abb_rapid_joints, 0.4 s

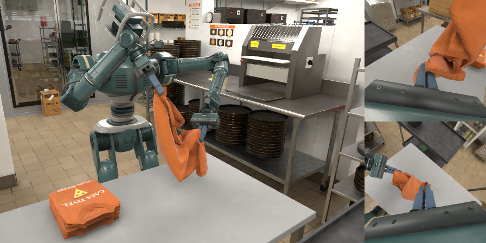R joints 80 22 -40 92 -120 102 172, 570 -97 450, 52 31 -80, 77 -57 29, 4. L joints 106 38 -130 98 144 1 -52, 582 76 237, 53 -68 -50, -82 -55 -13, 3. Torso joints 462. Base. Camera 1443 -591 675, -79 53 -32, 55 83 2
T_ROB_R: MoveAbsJ [80.1,22.1,-39.6,91.6,-119.6,102.2,172.4], vmax, fine, tool0;
T_ROB_R: g_MoveTo 4.0;
T_ROB_L: MoveAbsJ [105.8,38.5,-129.8,97.8,143.5,0.6,-52.3], vmax, fine, tool0;
T_ROB_L: g_MoveTo 2.6;
Set_torso [461.8];
Set_base [0.0,0.0,0.0];

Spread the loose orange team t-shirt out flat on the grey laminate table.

T_ROB_R: MoveAbsJ [67.1,26.3,-32.0,100.9,-121.5,96.2,172.5], vmax, fine, tool0;
T_ROB_R: g_MoveTo 0.7;
T_ROB_L: MoveAbsJ [126.4,33.6,-142.4,100.0,129.3,-12.4,-31.9], vmax, fine, tool0;
T_ROB_L: g_MoveTo 0.0;
Set_base [-0.1,-0.1,0.0];
